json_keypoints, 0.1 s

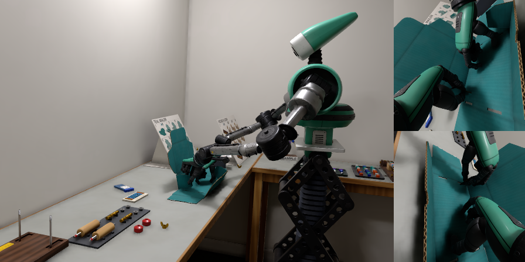R 462 -7 808, 4 -3 -100, 64 77 0, 38, tips 15 10 114, 15 84 115, 7 44 74, -10 40 66, -21 39 60. L 512 111 843, 32 -7 -94, -50 84 -23, 0, tips 15 -39 122, 23 -51 124, 7 -56 124, -10 -43 56, -22 -42 51. Base. Camera 128 1681 1292, 22 -97 -14, -97 -23 5
{"right": {"points": [457.3, -2.7, 927.6, 443.1, -29.0, 807.8, 480.4, 15.9, 807.7], "thumb": [15.0, 10.5, 114.1], "index": [14.8, 83.6, 115.1], "middle": [6.6, 44.0, 73.8], "ring": [-9.5, 40.0, 66.1], "little": [-20.8, 39.0, 59.8]}, "left": {"points": [473.4, 119.3, 955.9, 507.1, 119.6, 840.3, 517.1, 102.9, 844.9], "thumb": [15.3, -39.2, 122.4], "index": [22.7, -50.7, 124.0], "middle": [6.5, -55.7, 123.6], "ring": [-10.0, -43.3, 55.6], "little": [-22.0, -42.3, 50.8]}, "base": [0.0, 0.0, 0.000]}

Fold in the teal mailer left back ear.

{"right": {"points": [459.0, -2.4, 916.7, 441.0, -33.0, 797.7, 481.6, 15.9, 796.0], "thumb": [15.9, 10.4, 114.3], "index": [14.8, 91.5, 117.0], "middle": [6.6, 44.0, 73.7], "ring": [-9.8, 40.0, 66.3], "little": [-21.0, 39.0, 59.0]}, "left": {"points": [465.5, 110.9, 941.0, 505.9, 112.3, 827.6, 516.7, 96.3, 833.0], "thumb": [18.2, -51.1, 118.4], "index": [21.5, -44.2, 121.2], "middle": [5.6, -48.0, 120.7], "ring": [-10.3, -42.7, 55.9], "little": [-21.5, -41.8, 51.1]}, "base": [0.0, 0.1, 0.000]}
